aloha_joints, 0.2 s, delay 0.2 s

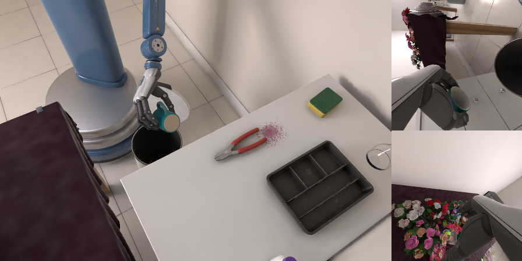R joints 100 15 -98 84 -115 74 -105, 844 71 1156, 0 0 -100, 100 0 0, 136, tips 21 -15 175, 30 148 177, 6 149 178, -18 150 173, -40 147 146. L joints -54 8 16 108 -38 1 -10, 255 515 618, 42 67 -61, -82 56 5, 69, tips 22 -18 176, 29 -107 178, 6 -109 178, -18 -109 172, -39 -105 155. Torso joints 451. Camera 809 774 1547, -50 -11 -86, -25 97 2
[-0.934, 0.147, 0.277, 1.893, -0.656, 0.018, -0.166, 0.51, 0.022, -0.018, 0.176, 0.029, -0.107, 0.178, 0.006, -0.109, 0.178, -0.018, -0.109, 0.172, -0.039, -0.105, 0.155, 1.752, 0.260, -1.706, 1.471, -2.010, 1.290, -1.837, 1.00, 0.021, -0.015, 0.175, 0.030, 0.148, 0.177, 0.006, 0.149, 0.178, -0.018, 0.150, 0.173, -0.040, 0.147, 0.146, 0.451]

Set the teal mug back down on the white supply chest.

[-0.936, 0.125, 0.340, 1.989, -0.502, -0.006, -0.019, 0.40, 0.021, -0.048, 0.171, 0.029, -0.090, 0.175, 0.006, -0.099, 0.176, -0.018, -0.106, 0.172, -0.039, -0.105, 0.155, 1.752, 0.261, -1.706, 1.472, -2.010, 1.290, -1.837, 1.00, 0.021, -0.015, 0.175, 0.030, 0.148, 0.177, 0.006, 0.149, 0.178, -0.018, 0.150, 0.173, -0.040, 0.147, 0.146, 0.451]
